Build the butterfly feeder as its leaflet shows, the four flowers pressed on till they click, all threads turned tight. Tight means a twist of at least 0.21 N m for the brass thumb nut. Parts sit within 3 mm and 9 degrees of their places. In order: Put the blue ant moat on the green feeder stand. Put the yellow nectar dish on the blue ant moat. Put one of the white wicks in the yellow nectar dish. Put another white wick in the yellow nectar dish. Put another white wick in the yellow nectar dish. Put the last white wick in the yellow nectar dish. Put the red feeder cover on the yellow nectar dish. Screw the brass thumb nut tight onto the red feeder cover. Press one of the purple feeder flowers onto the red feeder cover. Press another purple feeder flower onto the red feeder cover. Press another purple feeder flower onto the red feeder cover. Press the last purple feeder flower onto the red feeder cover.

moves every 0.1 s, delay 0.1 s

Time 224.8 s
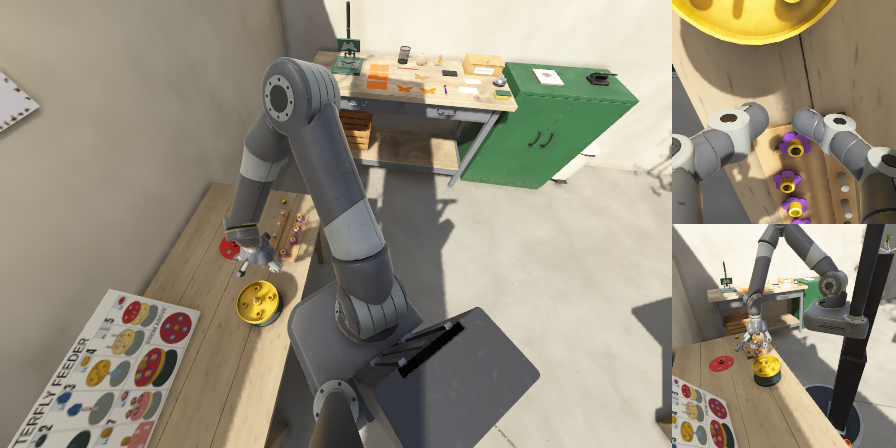C557 R434702335500600500409500542018t500476675i530624658m500518677r470618662e486549342

R491513548500497500500
R487514546501497500500m500501500e503525522
R486513538501497500500e500524518
R488510527501497500500e498518512
R491506516e497510506
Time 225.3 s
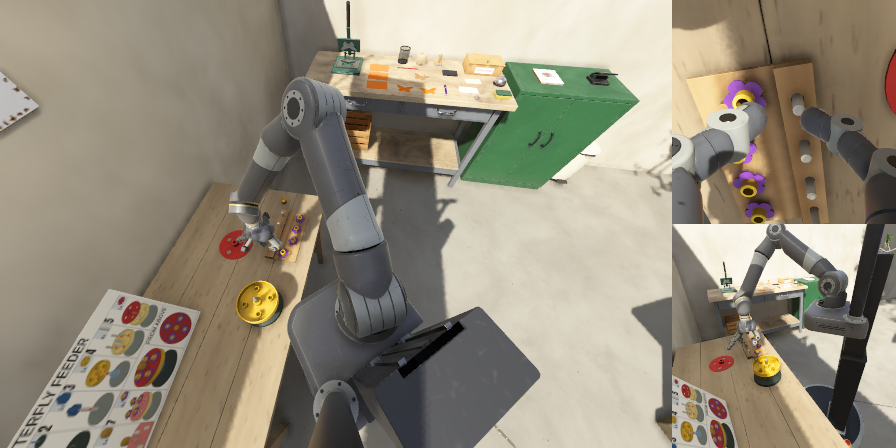C557 R428709358500600499407501537024t500475676i530624658m500522678r470619662e489562354

R496502506501499501500
hold
hold
R500511501
R500522502t500504500m500496500
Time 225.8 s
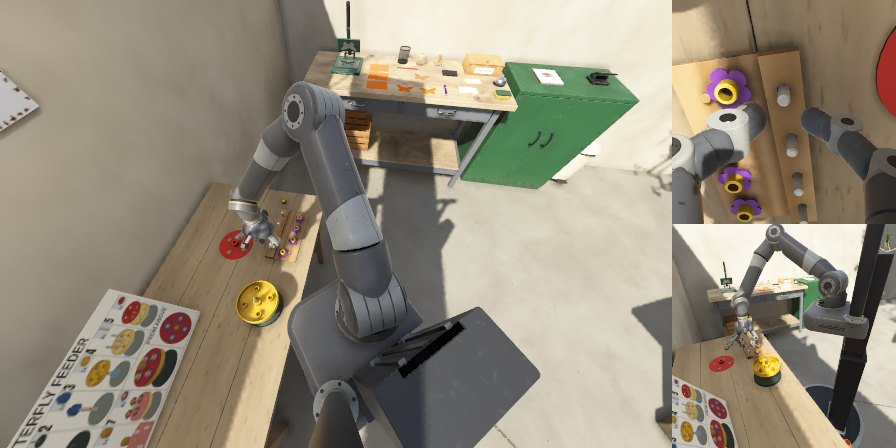C557 R426711361500600500407500535024t500475676i530624658m500522678r470619662e489564357

R501524502t500505500m500495500
R500520501t500505500m500495500
R501511500t500505500m500495500
R500503500t500505500m500495500
R500500500t500505500m500495500
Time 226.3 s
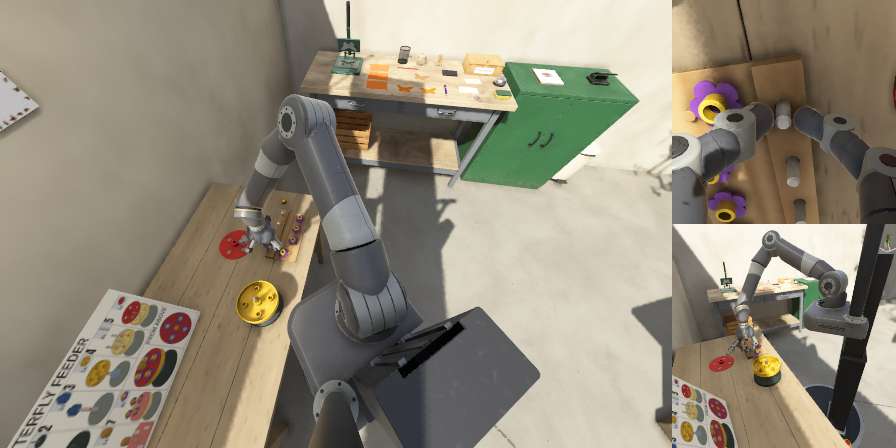C557 R426721362500600500407500536012t500481676i530624658m500516678r470619662e484571359

Rt500505500m500494500
R500498500t500504498i500500499m500492496r500505495
R500489500t500512494i500497503m500480490r500502498
R500479499t500519490i500493505m500469483r500498502
R500475493t500520490i500492506m500469483r500495504
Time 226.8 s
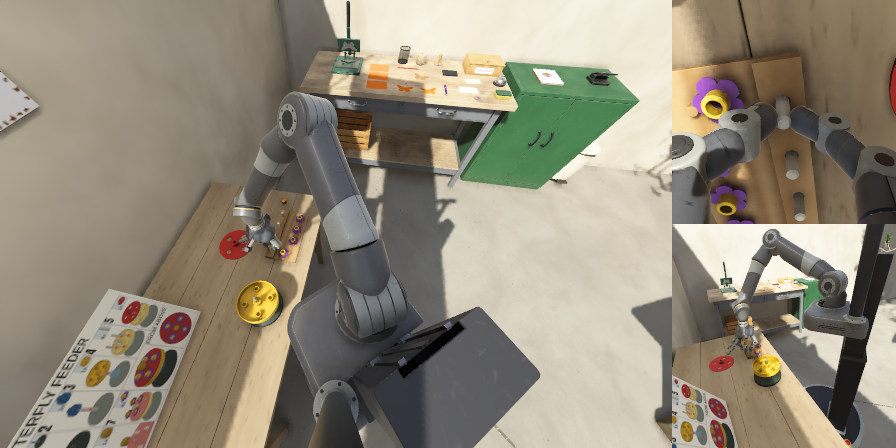C557 R426717362500600501407500536006t500484675i530621661m500513678r470618663e485570358

R500475485t500520491i500492506m500468483r500494504
R499478472500499499500i500492505r500494504
R497479460i500492505r500494504e497480484
R497480455i500492505r500492505e496481483
R498481454i500492505e494480480
